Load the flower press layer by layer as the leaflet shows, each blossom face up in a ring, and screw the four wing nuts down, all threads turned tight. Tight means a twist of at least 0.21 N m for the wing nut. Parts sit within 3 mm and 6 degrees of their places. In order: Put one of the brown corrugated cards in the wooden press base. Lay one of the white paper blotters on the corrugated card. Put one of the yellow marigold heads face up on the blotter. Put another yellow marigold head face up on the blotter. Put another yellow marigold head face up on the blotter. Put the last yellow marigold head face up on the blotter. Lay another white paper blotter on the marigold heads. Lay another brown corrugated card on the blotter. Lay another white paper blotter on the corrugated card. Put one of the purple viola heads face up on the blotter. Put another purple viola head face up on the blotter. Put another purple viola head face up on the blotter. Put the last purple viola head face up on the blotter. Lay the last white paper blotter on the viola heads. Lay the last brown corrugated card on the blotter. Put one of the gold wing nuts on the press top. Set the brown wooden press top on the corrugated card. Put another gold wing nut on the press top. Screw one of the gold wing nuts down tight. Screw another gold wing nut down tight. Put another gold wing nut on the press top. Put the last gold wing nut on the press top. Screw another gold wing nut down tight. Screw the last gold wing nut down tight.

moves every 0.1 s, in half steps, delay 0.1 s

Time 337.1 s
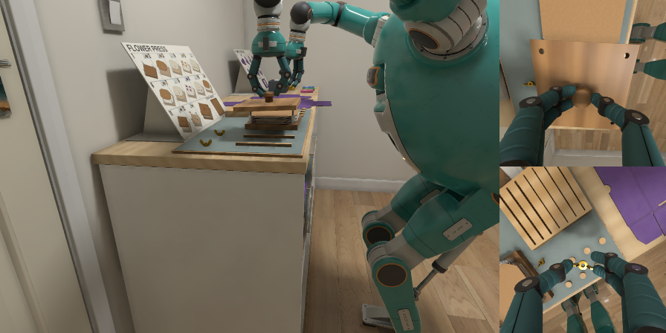C520 R537525543485598514569500573026t500477645i512520646m488522647e592464592 L514524464500600500597500478021t500519644i512482646m488480646e524442394

L515502593e491500589
L515502587e496504582
L514504578e498508574
L512504562e501508559
L508504547e502506544
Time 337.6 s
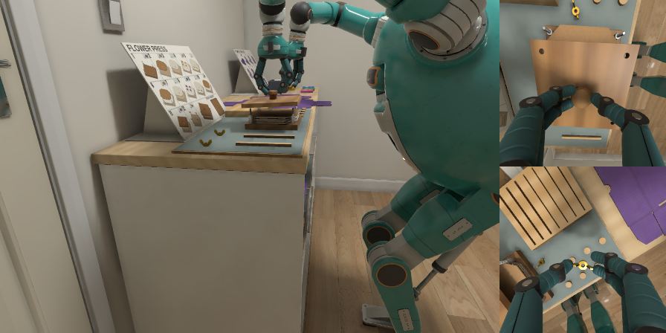C520 R537525543485598514569500573026t500477645i512520646m488522647e592464592 L517525486500600500597500478021t500519644i512482646m488480646e523444416

L505504530e502504530
L503504517e500504517
L502502510e500502508
Le501500504
hold
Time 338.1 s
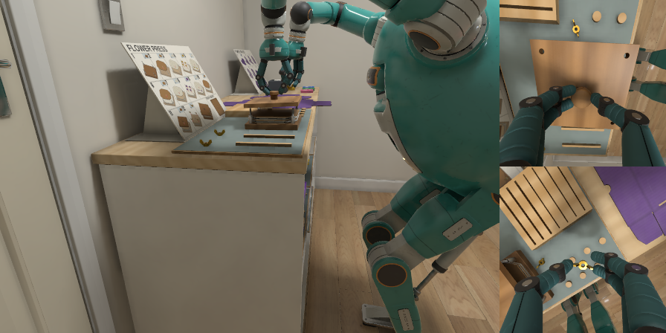C520 R537525543485598514569500573026t500477645i512520646m488522647e592464592 L518526491500600500597500478021t500519644i512482646m488480646e524444421

hold
hold
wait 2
L500502500500500503500
L500504500
L501506501500500503500
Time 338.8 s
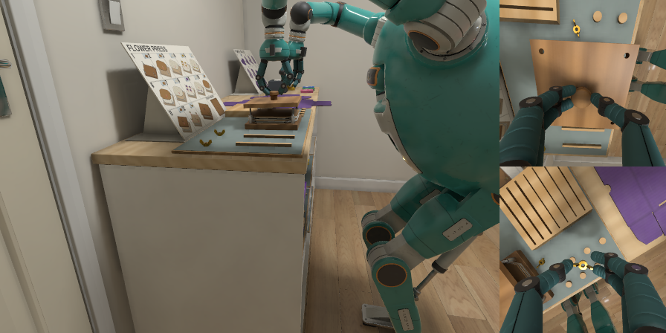C520 R537525543485598514569500573026t500477645i512520646m488522647e593464592 L518527491498600500597502478021t500519644i512482646m488480646e524444421

L500508500
L500510500
L500510500
L500508500
L500508500
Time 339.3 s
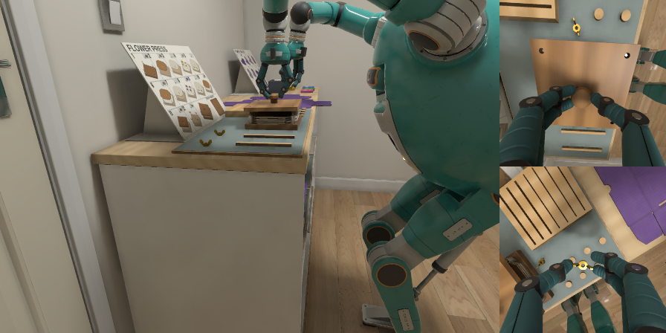C520 R537525543485598514569500573026t500477645i512520646m488522647e593464592 L518530491498600500597502478021t500519644i512482646m488480646e523445421

L500510500
L500510500
L500508500
L500508500
L500508500
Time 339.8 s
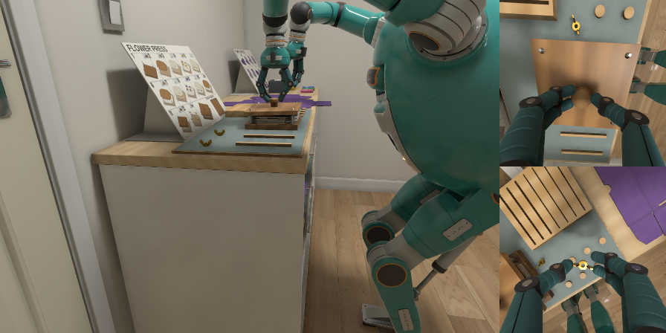C520 R537525543485598514569500573026t500477645i512520646m488522647e593464592 L518532491498600500597502478021t500519644i512482646m488480646e523447422

L500508500
hold
L500498500
hold
hold
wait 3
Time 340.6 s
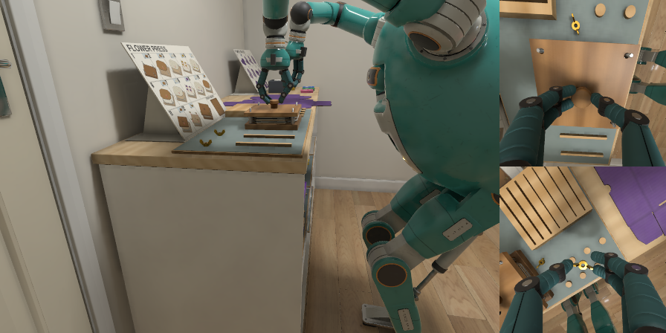C520 R537525543485598514569500573026t500477645i512520646m488522647e593464592 L518533491498600500597502478021t500520645i512482646m488480646e523447422

L500500500t500491497i500506498
Lt500496499i500503500m500505499
Lt500501500i500499500m500499500
Lt500501500i500498500m500498500
Lt500502500i500497500m500497500
Lt500503500i500496500m500496500
Lt500508500i500491500m500493500
hold
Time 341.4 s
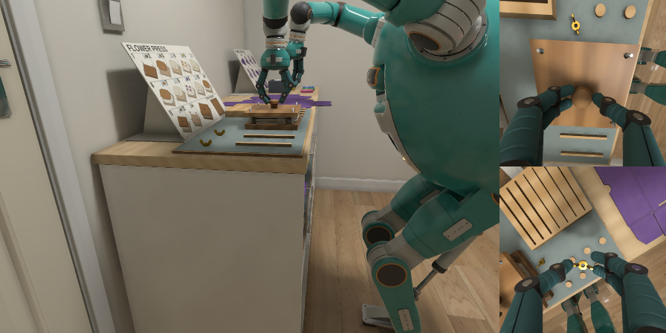C520 R537525543485598514569500573026t500477645i512520646m488522647e593464592 L518533491498600500597502478029t500524645i512478646m488476647e522447422

hold
Lt500502500i500497500
hold
L500498500
L500492500
L496484499500496500500
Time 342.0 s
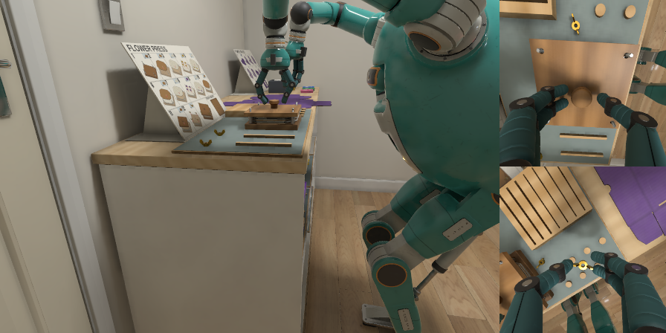C520 R537525543485598514569500573026t500477645i512520646m488522647e593464592 L518533491498600500597502478042t500530645i512471646m488471647e523447422

L493476496500490500500
L487474490500472500500
L477478483500452500500
L467486476501430499500t500501500e508482483
L460494469501410499500e510482484
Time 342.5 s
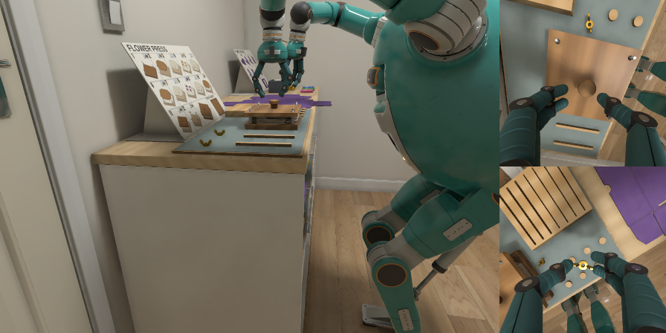C520 R537525543485598514569500573026t500477645i512520646m488522647e593464592 L514527488498600500600502505042t500530645i512471646m488471647e524443418

L459498468499400499500e508484486
L456500468499398499500e498498482
L456500468501398499500e495502476
L457504467501398499500e491508475
L457498470500398500500e494506477
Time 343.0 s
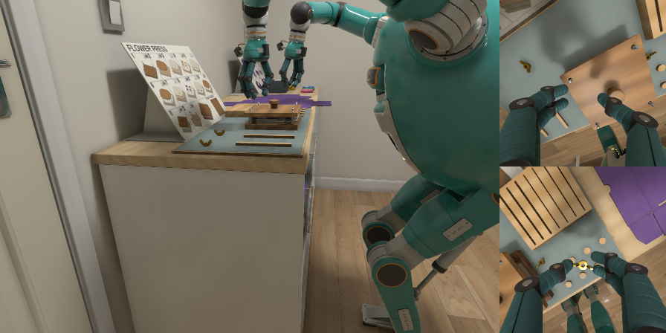C520 R537525543485598514569500573026t500477645i512520646m488522647e593464592 L502527479500600500554500584043t500531645i512471646m488471647e524442412

L456500468500398500500e493510479
L457500467499396499500e494508480
L457500467497396500500e493510482
L456500468499398501500e494508483
L457502470500400500500e493512482
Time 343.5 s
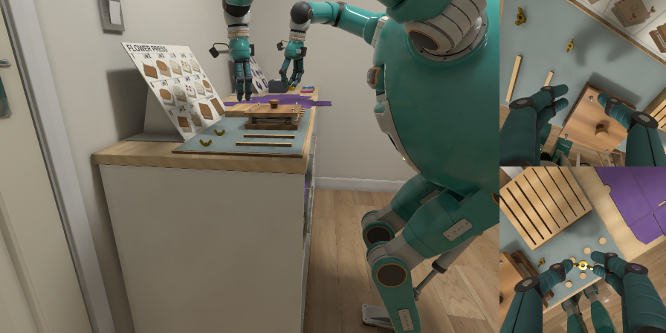C520 R537525543485598514569500573026t500477645i512520646m488522647e593464592 L490527470500600500460500592043t500531645i512471646m488471647e522445407

L459502468500410500500e491514483
L457506467500424500500
L460516469500448500500
L464528474499472501500
L473540482499488501500
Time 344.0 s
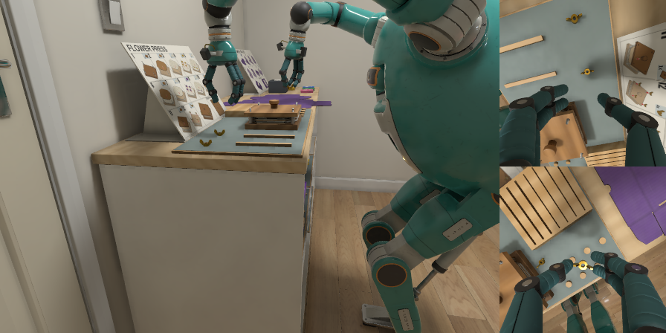C520 R537525543485598514569500573026t500477645i512520646m488522647e593464592 L479529461500600501411500546043t500531645i512471646m488471647e520449404

L483550489
L493548493
L499534499
L501520501
hold
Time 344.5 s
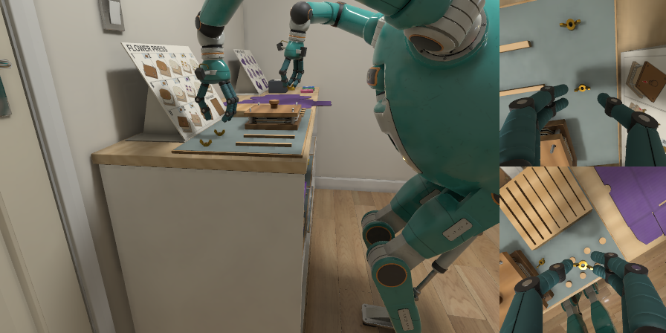C520 R537525543485598514569500573026t500477645i512520646m488522647e593464592 L476540459500600500410500543043t500531645i512471646m488471647e517454404

hold
hold
hold
L499510499t500499500
L499520496500502500500
L499528496
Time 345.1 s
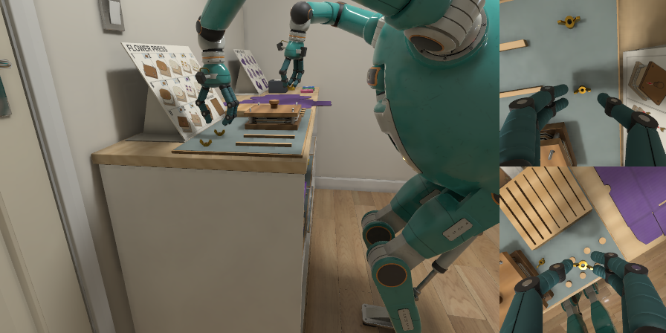C520 R537525543485598514569500573026t500477645i512520646m488522647e593464592 L476543459500600500410499544042t500530645i512471646m488471647e517455404

L500528497
L500526500
L500520500
L500510500
hold
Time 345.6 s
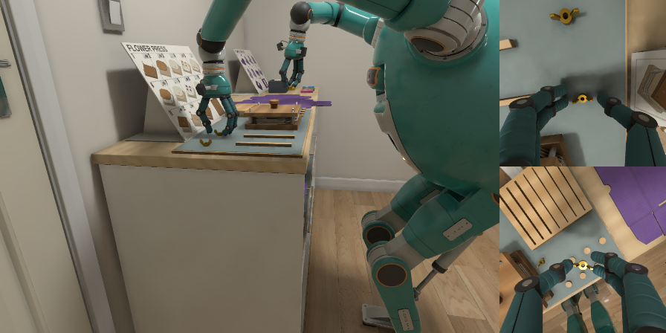C520 R537525543485598514569500573026t500477645i512520646m488522647e593464592 L476549458499600500410500544042t500530645i512471646m488471647e515458405

hold
R500500486 Lt500497500i500503500m500504500
R501500467 Lt500496500i500504500m500505500
R503500442 Lt500496500i500504500m500505500
R506502422 Lt500496500i500504500m500505500
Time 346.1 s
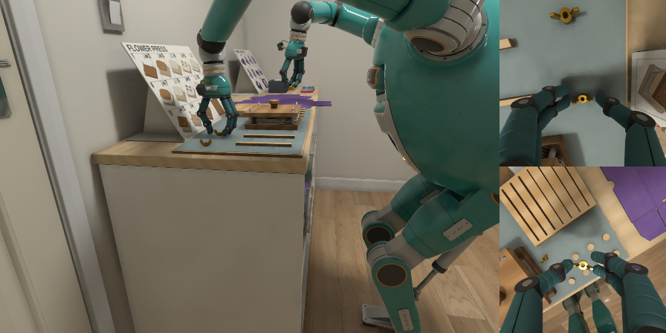C520 R537525536485598514569500573026t500477645i512520646m488522647e587464590 L476549459499600500410499544035t500526645i512474646m488475647e515458405

R506502405 Lt500496500i500504500m500505500
R504500398e413482438 Lt500496501i500504501
R504502401e418480432 Lt500500501i500499500m500501499
R506504411e430484432 Lt500499499i500500499m500502499
R505508429 Li500500499
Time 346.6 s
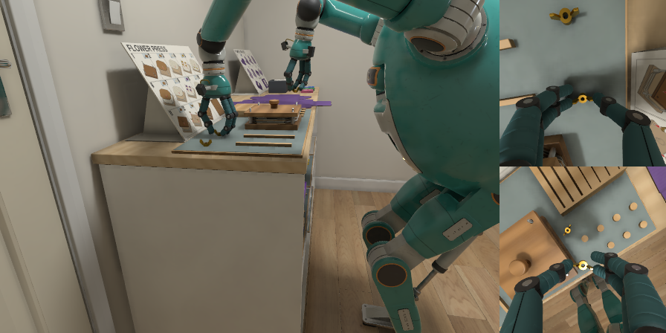C520 R539526510485598515569500573026t500477645i512520646m488522647e564460573 L476548459499600500410499544029t500524646i512477646m488478646e515458405

R504510450 L500500500t500496499i500503500m500504500
R502508472 L500490500
R500504486 L501478501500498500500
R500502494 L504456504500494500500e511474500
L510436510500484500500m500505499e517462503
